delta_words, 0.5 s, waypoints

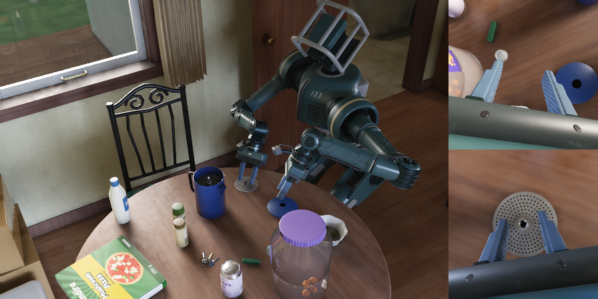R 22 1293 1528, -27 86 -44, -86 0 51, 40. L 133 1122 1260, -45 88 -17, 11 24 96, 55. Base. Camera 1317, -3 60 80, 100 5 0

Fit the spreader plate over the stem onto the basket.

R down 2 tipaway 0 close 40 B500500500
